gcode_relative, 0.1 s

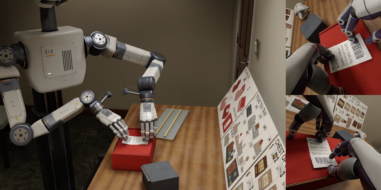R 413 136 102, 25 23 -94, 94 17 30, 23, tips 15 44 123, 23 72 125, 3 92 123, -12 101 121, -28 100 105. L 453 236 101, -11 5 -99, -83 55 12, 77, tips 15 -1 124, 21 -92 126, 5 -94 125, -13 -93 122, -28 -94 107. Base. Camera 1548 -541 786, -77 54 -35, 58 81 -2

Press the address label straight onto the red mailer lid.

T1 G91 G1 X-0.6 Y-1.0 Z0.2 A-0.5 B-0.1 C0.5 S23.4
T2 G91 G1 X0.0 Y0.0 Z0.0 A0.0 B0.0 C0.0 S79.1
